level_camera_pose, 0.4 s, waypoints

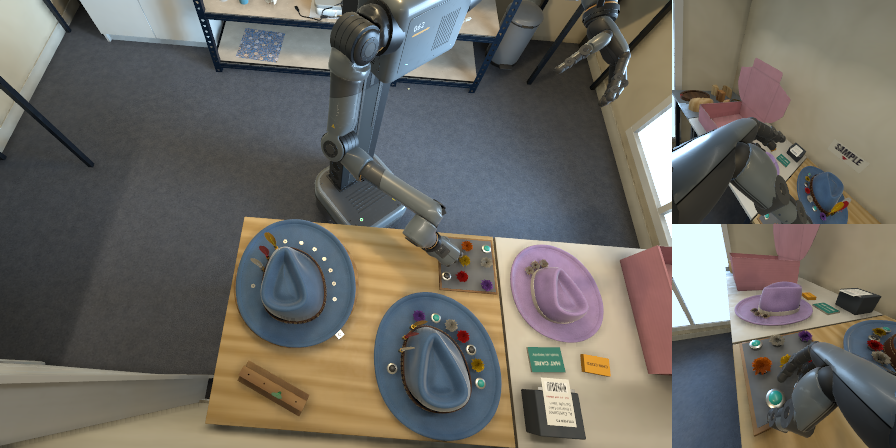R 404 1080 383, 29 87 41, 71 9 -70, 23, tips 17 20 124, 26 73 125, 6 44 75, -13 40 66. L 563 571 586, -55 52 -66, -79 -5 62, 96, tips 17 13 122, 29 -106 123, 6 -107 125, -18 -107 121. Base. Camera 1963, 3 92 39, 100 -4 0
R601770346529587541571509430023t500500500i500500500m500500500r500500500 L641643397445552434421495562096t500500500i500500500m500500500r500500500 B500500500

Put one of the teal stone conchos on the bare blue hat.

R602772346
